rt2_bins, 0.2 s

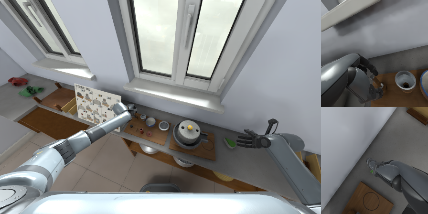R 406 -455 180, 50 64 -58, 1 -68 -73, 9, tips 71 87 86, 30 109 119, 6 116 126, -18 110 120. L 650 213 70, -1 -19 -98, -100 -9 2, 20, tips 17 -21 123, 26 -72 125, 6 -44 75, -13 -40 67. Base. Head 0 50. Camera 127 0 782, 64 0 -77, 0 -100 0

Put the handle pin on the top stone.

0 128 128 128 128 128 128 230 128 128 128 128 128 128 128 128 128 128 128 128 128 127 125 128 128 128 200 128 128 128 128 128 128 128 128 128 128 128 128 128 128 128 128 128
